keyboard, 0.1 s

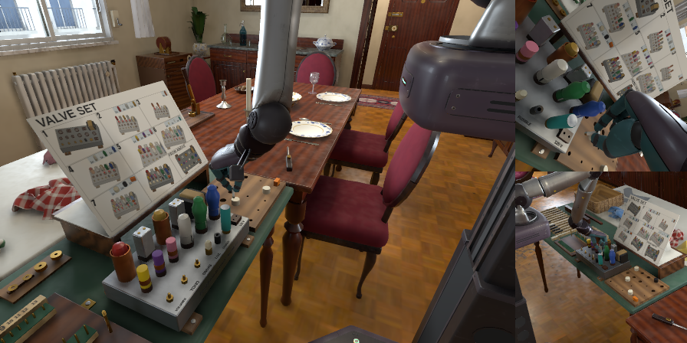R -55 377 597, 14 94 31, -92 0 40, 0, tips 15 37 124, 16 54 126, 6 44 71, -10 41 63, -21 40 57. Base. Camera 558, 1 49 87, 100 -2 0

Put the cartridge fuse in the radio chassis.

> a7 f10 s14
